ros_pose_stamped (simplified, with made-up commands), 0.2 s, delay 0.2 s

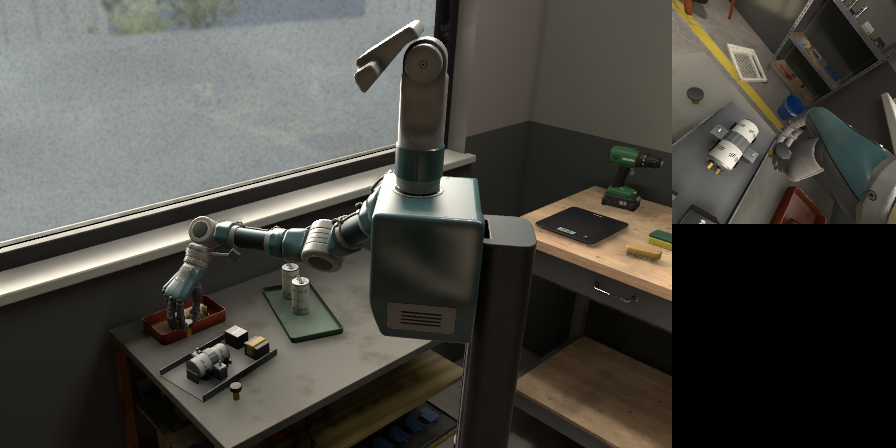R 597 -333 945, 0 -2 -100, 39 92 -1, 20, tips 15 29 124, 24 63 125, 6 65 125, -10 41 58, -21 40 53. Base. Camera 31 973 1800, 14 -91 -39, -99 -16 1
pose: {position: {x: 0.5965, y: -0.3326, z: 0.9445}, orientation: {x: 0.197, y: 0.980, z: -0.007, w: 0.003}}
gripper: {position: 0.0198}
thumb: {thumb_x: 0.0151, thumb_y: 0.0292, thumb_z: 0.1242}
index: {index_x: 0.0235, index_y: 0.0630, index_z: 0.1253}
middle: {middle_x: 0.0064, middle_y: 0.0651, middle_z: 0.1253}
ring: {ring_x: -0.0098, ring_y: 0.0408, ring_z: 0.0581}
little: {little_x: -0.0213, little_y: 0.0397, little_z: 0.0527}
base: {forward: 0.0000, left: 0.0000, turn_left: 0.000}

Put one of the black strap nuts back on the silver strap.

pose: {position: {x: 0.5793, y: -0.3279, z: 0.9344}, orientation: {x: 0.103, y: 0.995, z: -0.003, w: -0.001}}
gripper: {position: 0.0050}
thumb: {thumb_x: 0.0161, thumb_y: 0.0417, thumb_z: 0.1205}
index: {index_x: 0.0225, index_y: 0.0560, index_z: 0.1233}
middle: {middle_x: 0.0063, middle_y: 0.0592, middle_z: 0.1233}
ring: {ring_x: -0.0098, ring_y: 0.0418, ring_z: 0.0561}
little: {little_x: -0.0211, little_y: 0.0404, little_z: 0.0520}
